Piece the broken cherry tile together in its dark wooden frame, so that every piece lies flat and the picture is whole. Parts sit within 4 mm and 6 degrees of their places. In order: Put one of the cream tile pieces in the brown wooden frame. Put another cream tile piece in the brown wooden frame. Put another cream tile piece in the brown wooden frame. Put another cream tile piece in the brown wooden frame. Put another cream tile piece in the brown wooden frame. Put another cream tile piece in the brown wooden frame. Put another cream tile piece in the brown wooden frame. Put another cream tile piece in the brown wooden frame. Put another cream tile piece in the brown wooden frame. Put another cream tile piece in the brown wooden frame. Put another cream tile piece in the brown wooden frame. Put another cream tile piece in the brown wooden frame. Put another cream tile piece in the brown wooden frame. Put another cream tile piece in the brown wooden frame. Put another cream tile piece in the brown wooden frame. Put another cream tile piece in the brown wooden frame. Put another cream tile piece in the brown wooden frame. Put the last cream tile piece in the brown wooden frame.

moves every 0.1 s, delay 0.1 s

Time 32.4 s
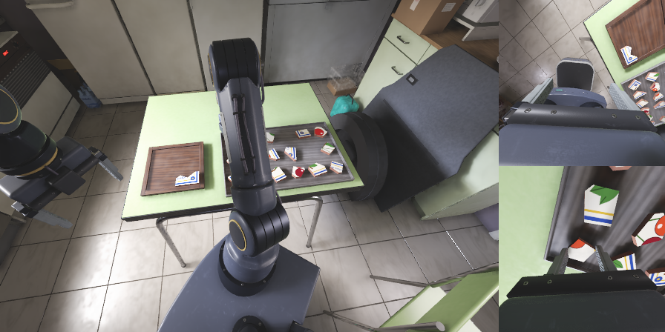C555 R474668398500600500559500419053e487553345 L415595293500600500548500588110e430533216 E440555

hold
R501491499
R500482498
R495479493501496500500
R488480487500491500500
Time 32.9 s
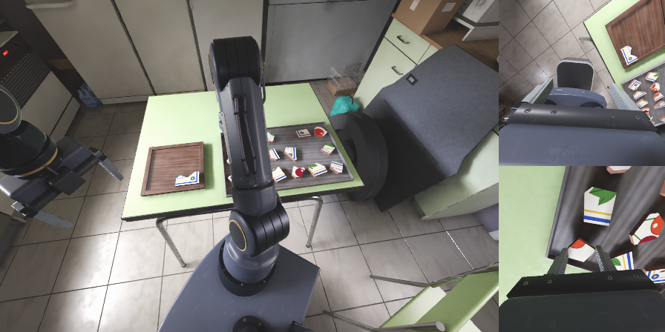C555 R473662397500600500561500420053e488549341 L415595293500600500548500588110e430533216 E440555

R479483478500485500500
R471485470500480500500
R464491462500474500500
R458496457500470500500
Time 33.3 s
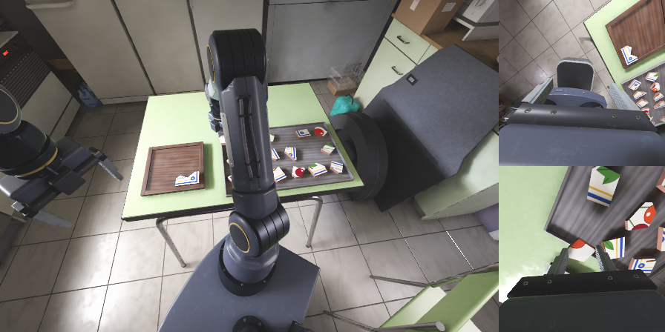C555 R464657387500600500577500436053e489544334 L415595293500600500548500588110e430533216 E440555

R455499454500468500500
R457500456500469500500
R461501459500471500500
R466502464500476500500
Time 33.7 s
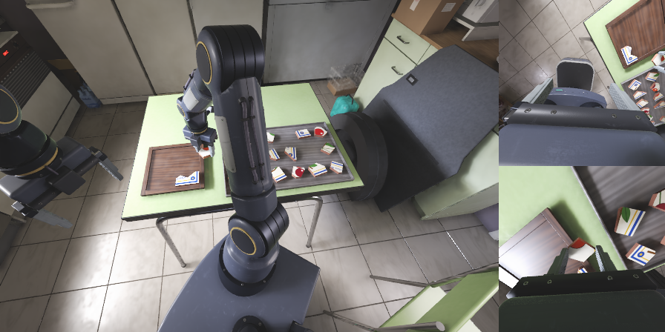C555 R444657367500600500599500483053e485542330 L415595293500600500548500588110e430533216 E440555

R473505472500481500500
R480508479499485500500
R486508485499490500500
R491505490500494500500
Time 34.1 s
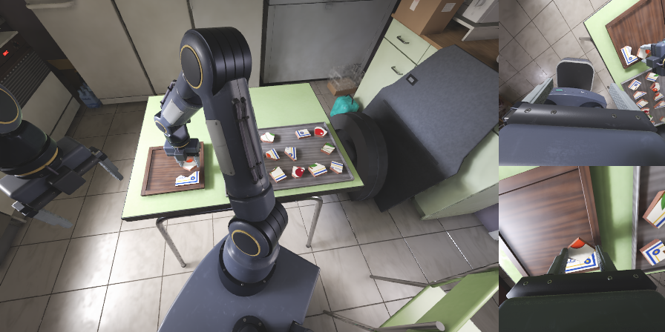C555 R435660358500600500600500505053e479543330 L415595293500600500548500588110e430533216 E440555

R495502494500497501500
R498501496500498501500
hold
hold
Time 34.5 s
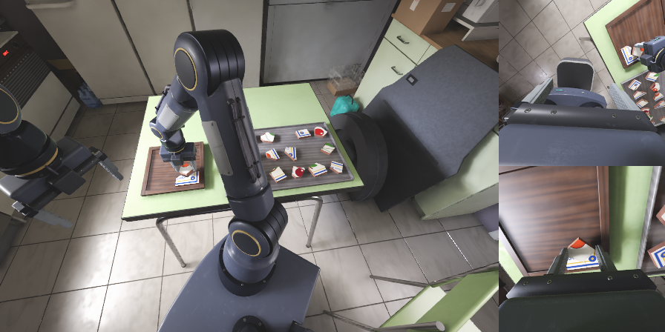C555 R433661356500600500600500510053e478543330 L415595293500600500548500588110e430533216 E440555

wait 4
R500500499
R500502499
R500504499
R501505499
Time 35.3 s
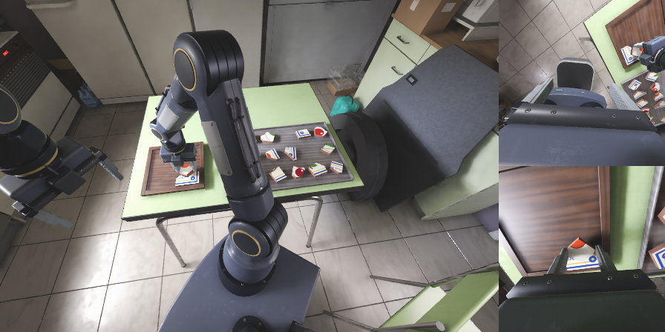C555 R433662356500600500600500510053e478544330 L415595293500600500548500588110e430533216 E440555

R501504499e498503504
R500504498e498503504
R500504498e497503503
R501503497e497502501
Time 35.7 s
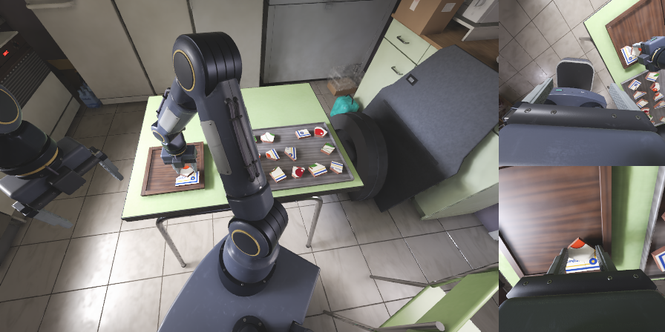C555 R433665355500600500600500510053e477545331 L415595293500600500548500588110e430533216 E440555

Re498501500
hold
hold
R500500499501501500515
R500500499501501500506
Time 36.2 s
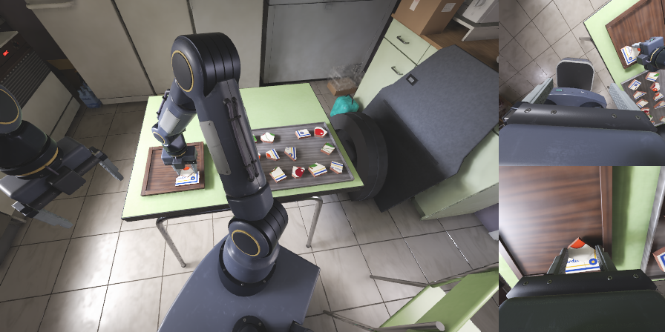C555 R433665355500600500600500509053e476545331 L415595293500600500548500588110e430533216 E440555

R501499499500500500500
hold
R500499499
hold
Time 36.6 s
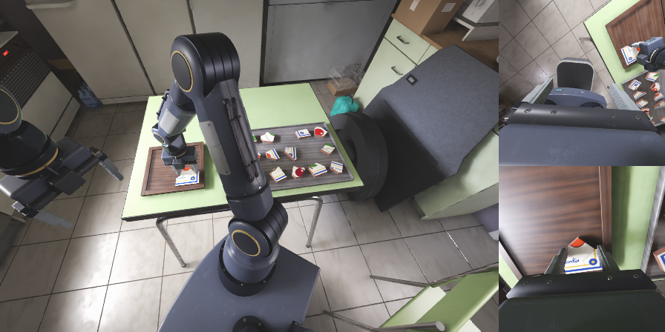C555 R433665355500600500600500509059e476545331 L415595293500600500548500588110e430533216 E440555

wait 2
R501493499
R502487499500500500496
R508483501500499500500
R517483504500498500500
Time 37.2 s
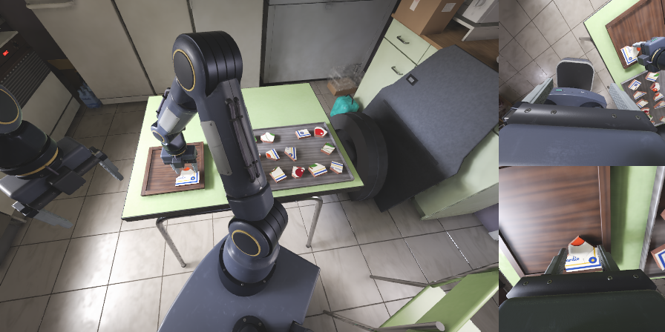C555 R434662355500600500600500509059e480543330 L415595293500600500548500588110e430533216 E440555

R529488507500497500500
R540494510500496499500
R551498513500495499500
R559499516500494500500
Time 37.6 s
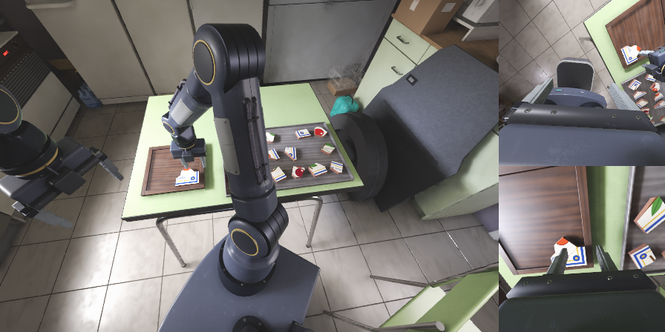C555 R448658359500600500599500514055e491540328 L415595293500600500548500588110e430533216 E440555

R562499516500494500500
R563499517500494500500
R562499516500494500500
R563499516501494499500
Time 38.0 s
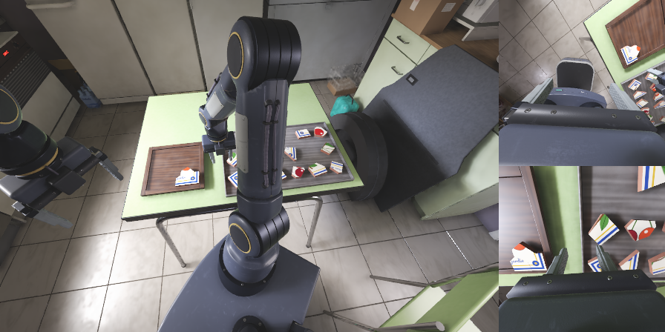C555 R477658368499600499597501524055e503538326 L415595293500600500548500588110e430533216 E440555

R563499516501494499500
R560500516500494500500
R556502515500494500500
R547505512500495499500
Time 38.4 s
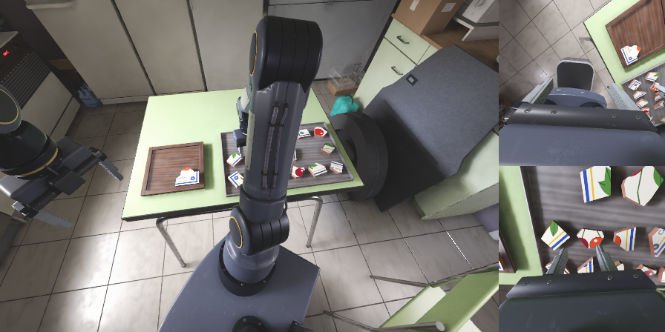C555 R502658376499600500595501532055e508539327 L415595293500600500548500588110e430533216 E440555

R538507510500496499500
R529508507501497500500
R520507504501498500500
R513505502
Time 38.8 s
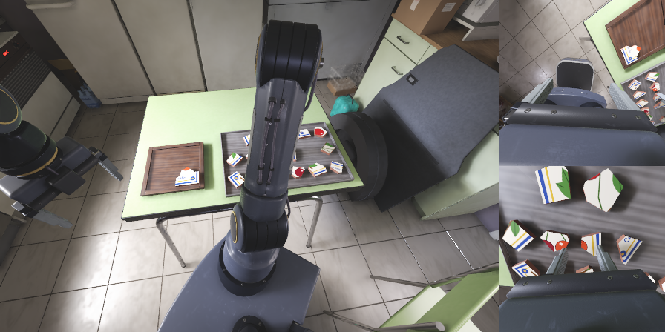C555 R516662379499600500593500537055e510541331 L415595293500600500548500588110e430533216 E440555

R506503501500499499500
R503501500
hold
hold
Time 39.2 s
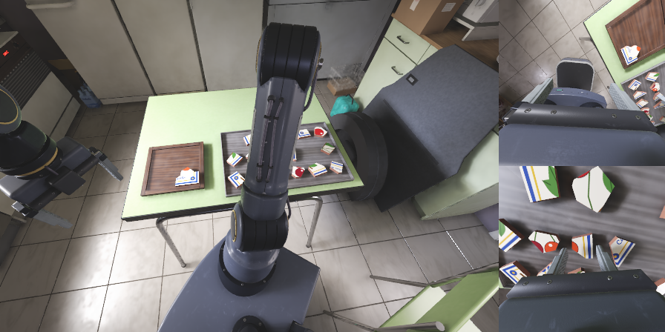C555 R517663380500600500593500538055e510542333 L415595293500600500548500588110e430533216 E440555

hold
R501504499
R501510500
R501511500
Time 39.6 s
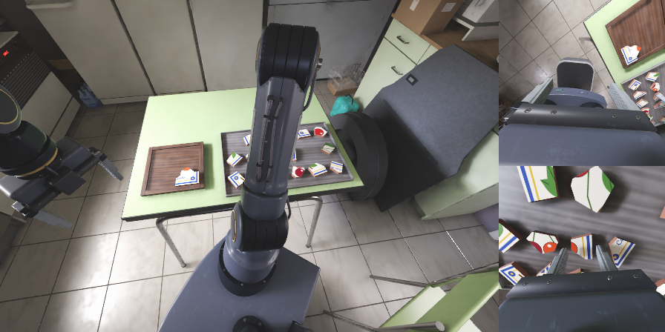C555 R518665380500600500593500537055e510543334 L415595293500600500548500588110e430533216 E440555

R500509499
R500505498
hold
hold
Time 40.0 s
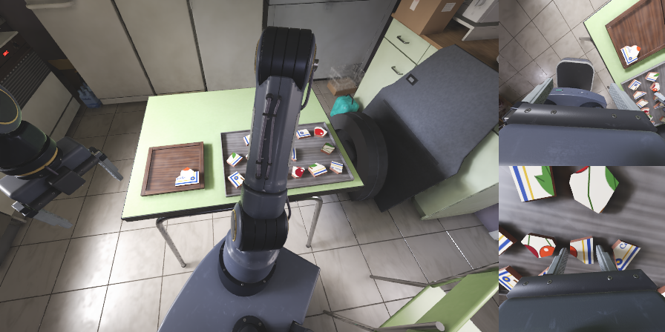C555 R518668380500600500593500538055e509545336 L415595293500600500548500588110e430533216 E440555

R500499499501500501478
hold
R501499499500500500500
hold
hold
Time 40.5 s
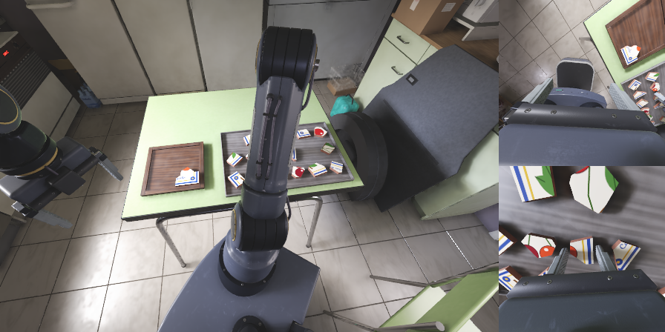C555 R518668380500600500593500538044e510545336 L415595293500600500548500588110e430533216 E440555

hold
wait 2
R500491499
R499483499
R493479498
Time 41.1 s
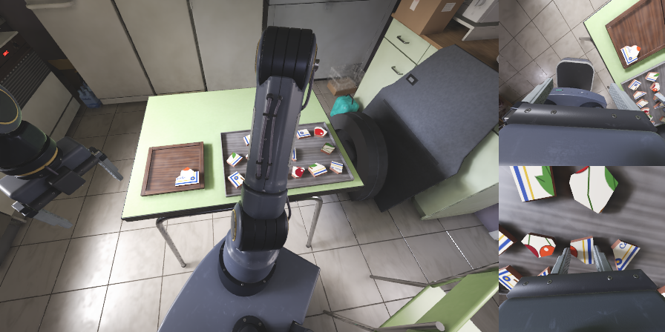C555 R518666380500600500593500538043e510543334 L415595293500600500548500588110e430533216 E440555

R484480496500501500500
R473483493500502500500
R462486491500503500500
R451491489500504500500
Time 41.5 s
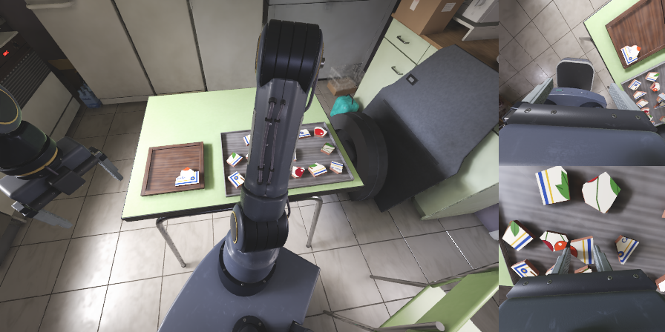C555 R509658379500600500593500536043e509539327 L415595293500600500548500588110e430533216 E440555

R443496488500505500500
R440499488500505500500
R442500488500505501500
R442499487500505501500
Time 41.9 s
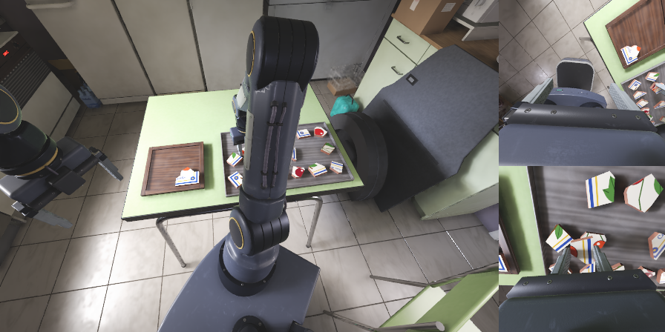C555 R485657374501600500596499529043e504538327 L415595293500600500548500588110e430533216 E440555

R440499487500505501500
R441499488500505500500
R442499488500505500500
R447500489500504501500
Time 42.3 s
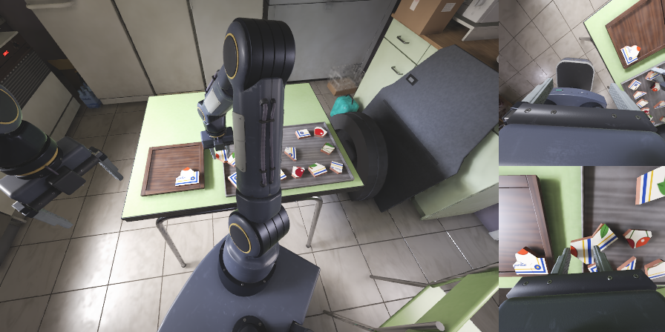C555 R460657368501600500598499522043e493540330 L415595293500600500548500588110e430533216 E440555

R454502490500504501500
R465505492500503501500
R473508493500502500500
R482507495500502500500e487507506
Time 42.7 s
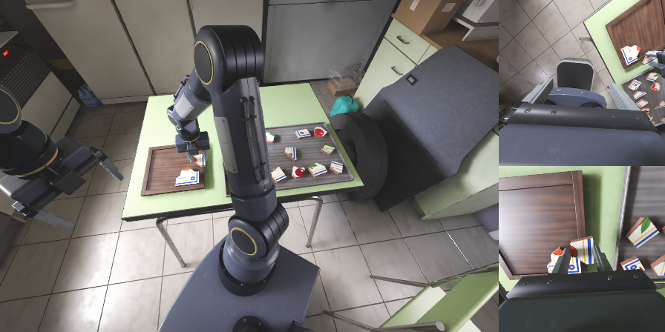C555 R441659364500600500599500517043e483543332 L415595293500600500548500588110e430533216 E440555

R488505497
R495503499
R497501498
hold
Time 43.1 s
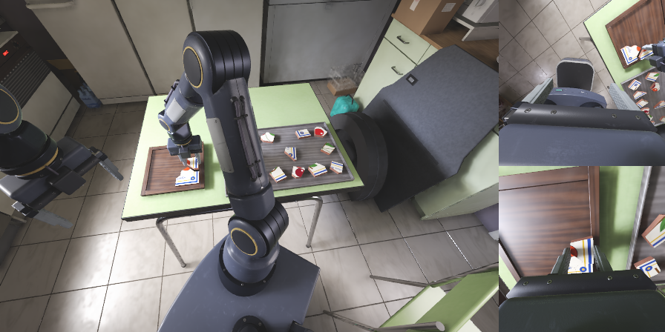C555 R437661364500600500599500515043e480545333 L415595293500600500548500588110e430533216 E440555

hold
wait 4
R501500499
R501502499
R501504499
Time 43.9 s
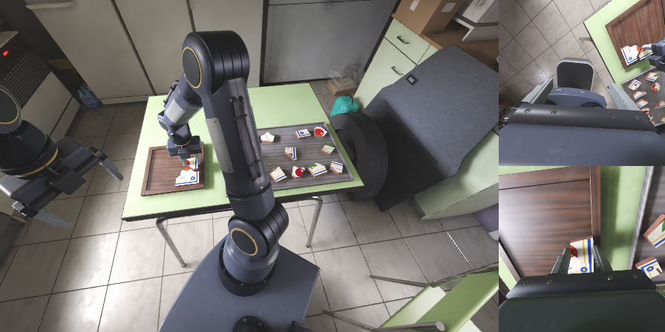C555 R437662363500600500599500516043e480545333 L415595293500600500548500588110e430533216 E440555

R501505499
R501505499
R501504499
R501503498
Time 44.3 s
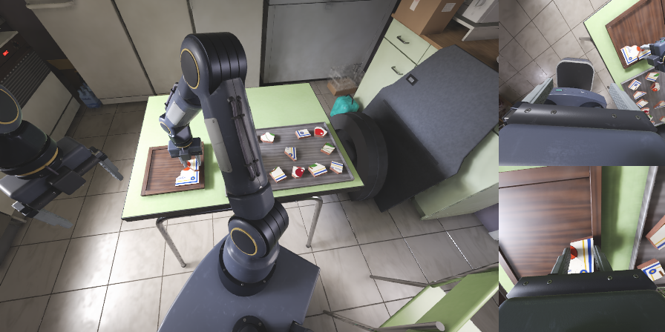C555 R437664363500600500599500516043e479546334 L415595293500600500548500588110e430533216 E440555

R501502497
hold
hold
hold
R500499499500500501515
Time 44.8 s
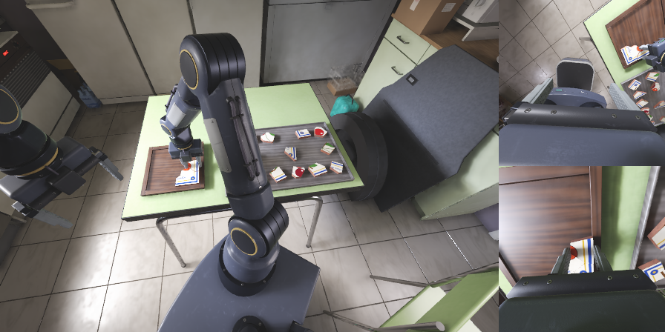C555 R438665363500600500599500516043e479546334 L415595293500600500548500588110e430533216 E440555

R500499499500500501505
hold
hold
hold
